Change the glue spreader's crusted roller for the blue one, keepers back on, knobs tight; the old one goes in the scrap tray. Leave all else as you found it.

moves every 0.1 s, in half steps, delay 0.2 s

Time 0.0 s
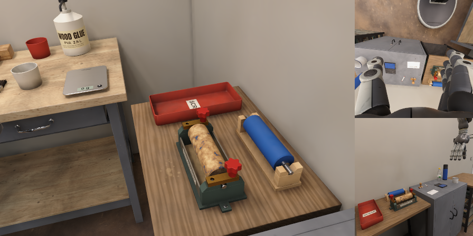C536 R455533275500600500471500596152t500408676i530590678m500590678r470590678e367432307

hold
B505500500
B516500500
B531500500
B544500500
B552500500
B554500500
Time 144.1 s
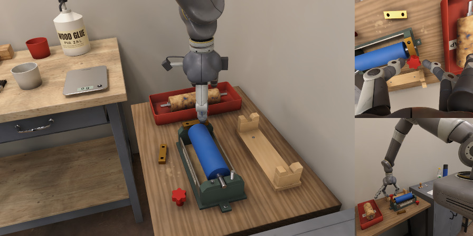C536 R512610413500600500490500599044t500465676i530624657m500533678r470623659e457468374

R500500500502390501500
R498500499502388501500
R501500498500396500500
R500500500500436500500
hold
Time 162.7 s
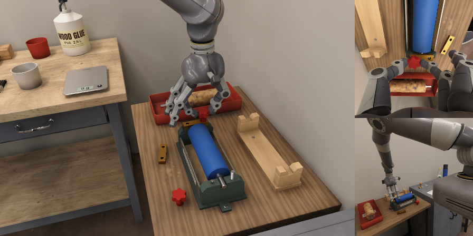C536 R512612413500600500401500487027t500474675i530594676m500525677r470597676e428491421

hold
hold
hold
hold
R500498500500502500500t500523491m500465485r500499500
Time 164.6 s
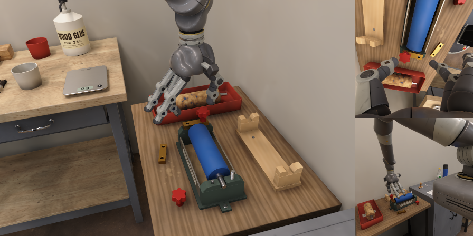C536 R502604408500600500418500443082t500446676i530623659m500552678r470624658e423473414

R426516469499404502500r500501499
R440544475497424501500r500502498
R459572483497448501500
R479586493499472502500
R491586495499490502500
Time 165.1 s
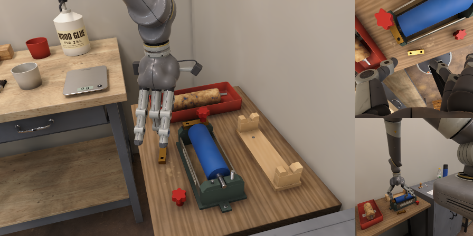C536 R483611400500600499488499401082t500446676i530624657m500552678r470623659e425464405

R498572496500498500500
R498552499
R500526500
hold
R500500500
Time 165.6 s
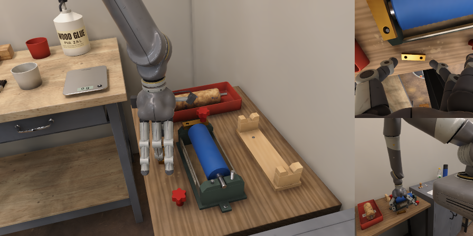C536 R481630400500600498497498400082t500446676i530624657m500552678r470623659e435474407

hold
hold
R501502498
R501504498
R501508498
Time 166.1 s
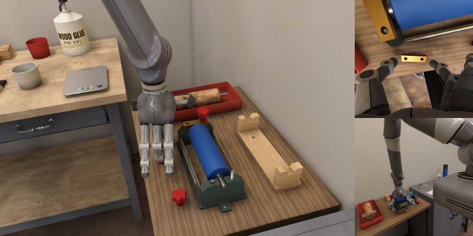C536 R481631400500600498496498400082t500446676i530624657m500552678r470623659e435474407

R500510500
R500510500
R500508500
R500508500
R500510500
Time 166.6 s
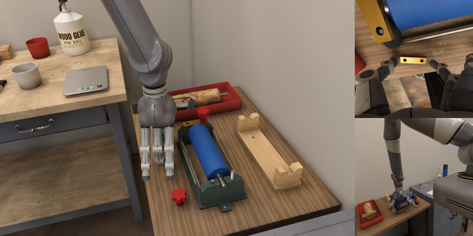C536 R481633400500600498496498400082t500446676i530624657m500552678r470623659e437476407

R500510500
R500510500
hold
hold
hold
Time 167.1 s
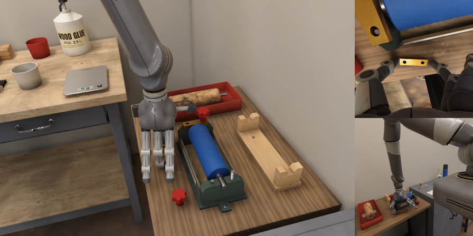C536 R481636400500600498496498400082t500446676i530624657m500552678r470623659e438478407

Rt500505500m500496500r500502498
Rm500495500
Rt500505500m500495500
Rt500505500m500495500
Rt500505500m500495500
Rt500500501m500495500
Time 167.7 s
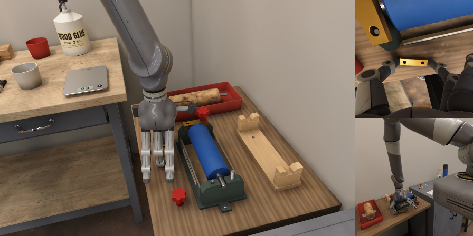C536 R481636400500600498496498400072t500451676i530624657m500546678r470622660e438478407

Rt500503500
Rt500508499i500495505m500488498r500499500
Rt500514498i500493506m500480497r500495504
Rt500515498i500493506m500479496r500493506
R500496500t500516498i500492506m500478496r500494505
R500478500i500492506r500495503
R500456500500498500500i500492506r500495503
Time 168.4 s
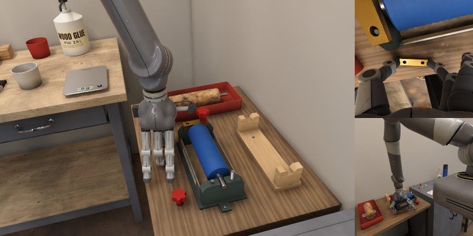C536 R481636400500600498496498400068t500453676i530617664m500544678r470614666e438478407

R501434498i500492505
R503420495500494500500i500492505r500502499
R512410486498482499500
R522410473497468501500i500493504
R536436456499448502500
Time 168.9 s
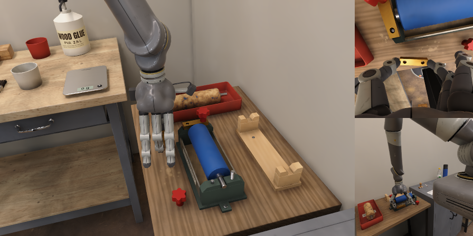C536 R482617398501600498503498400068t500453676i530605672m500544678r470605672e429465403

R553468440499430502500
R566488429500414500500
R571496423500404500500i500498501
R571498421500400500500
R571498421500402500500
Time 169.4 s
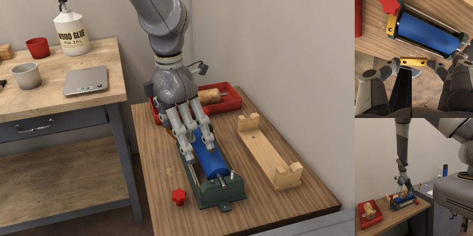C536 R497608382502600498568498426068t500453676i530600675m500544678r470608671e439457385

R568500421500404500500
R563500426500410500500
R554502438500424500500
R542506455500442500500
R525512473500466500500
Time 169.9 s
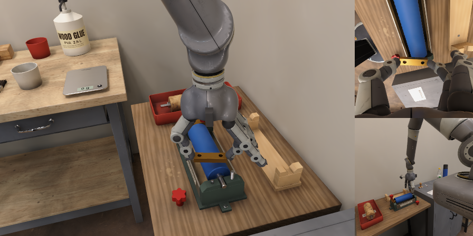C536 R515608362502600500600498505068t500453676i530599675m500544678r470608671e455460362

R511516488501484498500
R502510497
hold
hold
hold
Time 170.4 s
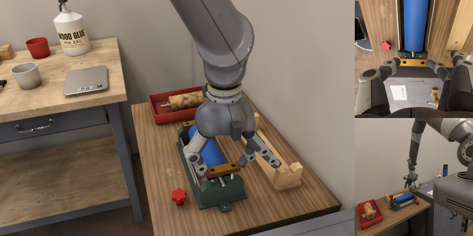C536 R518611358502600501597497522068t500453676i530599675m500544678r470608671e458462357

R500500500
R500502500500498500500
R500502500
R500506500
R500510500
R498510499
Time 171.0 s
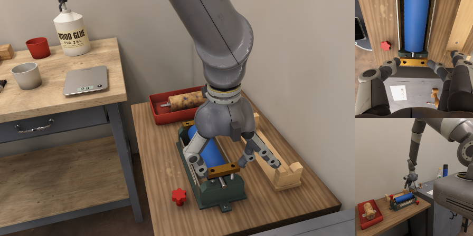C536 R518612358502600501597497523068t500453676i530599675m500544678r470608671e459463357

R500510500
R500510500
R500510500
R500510500
R500510500
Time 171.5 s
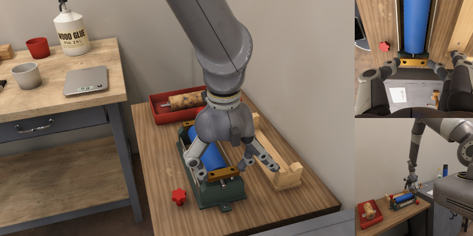C536 R518615358502600501597497523068t500453676i530599675m500544678r470608671e460465357

R500510500
R500510500
R500510500
R500508500
R500504500
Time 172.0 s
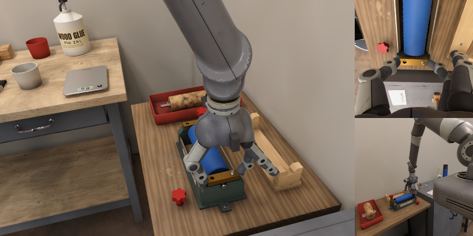C536 R518618358502600501597498523068t500453676i530599675m500544678r470608671e462467357

R498504499
R500500500
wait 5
Rt500508499i500499500m500487498
Rt500501500i500499500m500499500
Rt500499500i500501500m500501500
Rt500497500i500501500m500502500
Rt500496500m500503500
R498498499t500493500i500506497m500507500r500504497
R498480499t500490500i500514491m500510500r500507495
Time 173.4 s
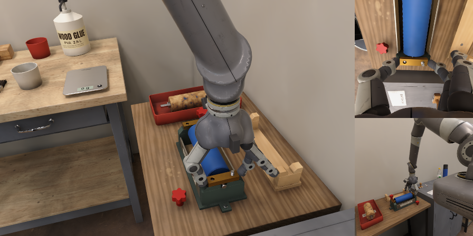C536 R518619358502600501597497523074t500450676i530599675m500547678r470608671e462467357

R498460499499496502500t500492500i500518488r500506496
R494458499499484502500i500516488r500512490
R482468499500466500500i500512490r500509492
R469480498500440500500i500508493r500508493
R460490498499416502500i500505496r500507494
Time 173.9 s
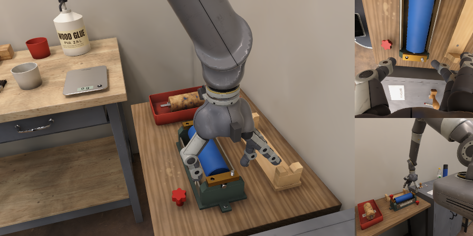C536 R516611358502600501593498536092t500441676i530619661m500557678r470617663e458461355

R454498497499406502500i500503498
R453500498499402502500
R451500497499402502500
R451500497499402502500
R451510497499404502500
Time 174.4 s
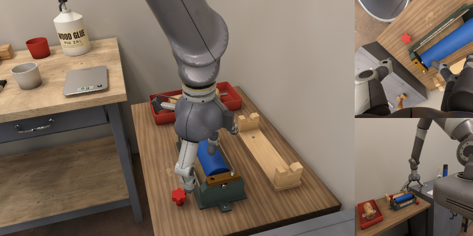C536 R504609357501600501531499595092t500441676i530625657m500557678r470624657e454455345

R454522499500408500500
R466546499500430500500
R478566499500456500500
R488566500499478502500
R497550501
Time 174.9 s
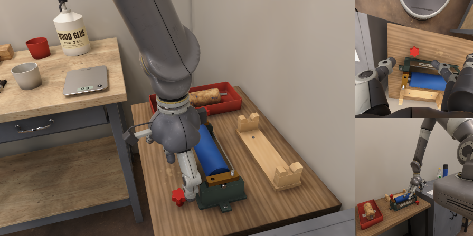C536 R493619356500600500458500591092t500441676i530625657m500557678r470624657e458459340

R500524500
R498506499
hold
R500500500
hold
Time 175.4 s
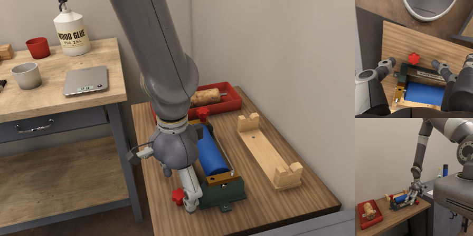C536 R492626356499600500456500590092t500441676i530625657m500557678r470624657e462464342

hold
R500500500t500508500m500491500
R502504501t500512500m500488500
R502508501499500497500m500488500
R500508500t500511500m500488500
R500508500500500500500t500511500m500488500
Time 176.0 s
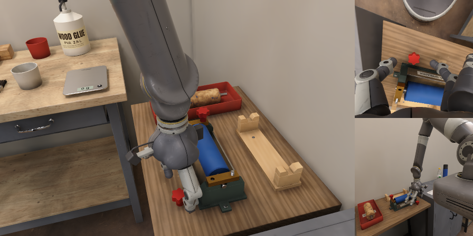C536 R493626357500600500456500590077t500448676i530625657m500548678r470624657e462465343

R500510500t500512500m500488500
R500510500t500512500m500495500
R500510500t500505500m500495500
R500510500t500505500m500496500
R498510499t500503499i500499501m500494499r500499501
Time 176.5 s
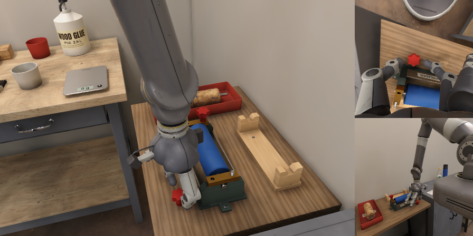C536 R493629357500600500456500590047t500464676i530625657m500534678r470624657e464467343

R500510500t500503500i500500499m500498500r500501500
R500508500t500505499i500499501m500494499r500499501
R500506500t500501500i500501499m500500501r500500499
hold
Rr500503497
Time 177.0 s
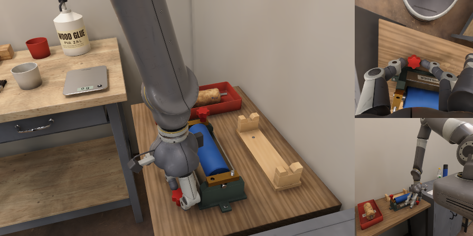C536 R493632357500600500456500590036t500468676i530624657m500528677r470623659e465469344

Rm500502500r500503497
R500500500i500503497r500503497
Rt500504500i500502498m500494499r500505496
Rm500495500
Rt500504500m500495500
Rt500504500m500495500
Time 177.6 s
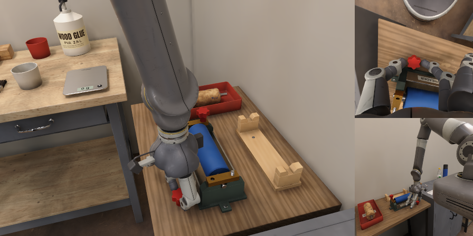C536 R493632357500600500456500590033t500470676i530622660m500526678r470621660e465469344

Rt500501500m500498500
Rt500508497i500501499m500486495r500499500
R500500500500498500500t500516494i500498502m500474489r500496503
Rt500522491i500494505m500466484r500493506
Ri500492506r500494505
Rt500522492i500491506r500495504
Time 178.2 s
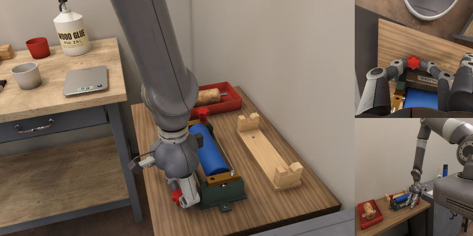C536 R493632357500600500455500589027t500473675i530619662m500523677r470616665e465469344

Ri500493505r500495503
R500486500i500492505r500496503
R500464500i500492505r500497502
R500438500r500495503
R503418499500498500500i500495503r500498501
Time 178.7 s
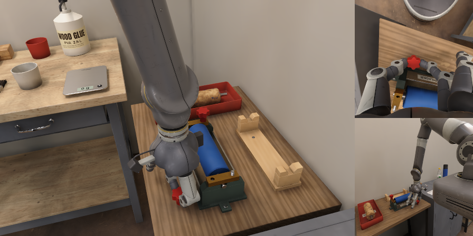C536 R493628357500600500455500589026t500474675i530606671m500523677r470609669e463466343

R518408501500488500500i500496502r500498501
R537406503499474502500r500497502e454454467
R566426505499458502500e481482468
R596462509501440503500i500497501e519520467
R605490509501432503500r500499500e543546469
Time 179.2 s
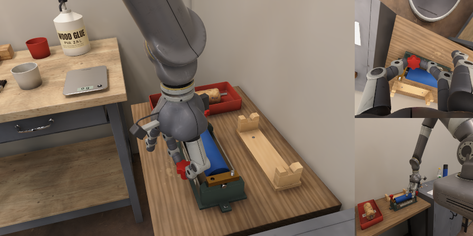C536 R501605357501600499439501579026t500474675i530600674m500523677r470604673e452453335

R597504507500438500500t500521492i500497501r500501499
R570512506501454498500i500497501r500500499
R539518504501474498500r500497501
R519518504499488497500
R506510501r500494503
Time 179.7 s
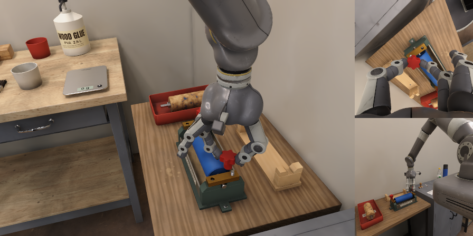C536 R523606359499600500409499541026t500474675i530595676m500523677r470602673e462465329

hold
hold
Rr500497501
R500502500
R501502498
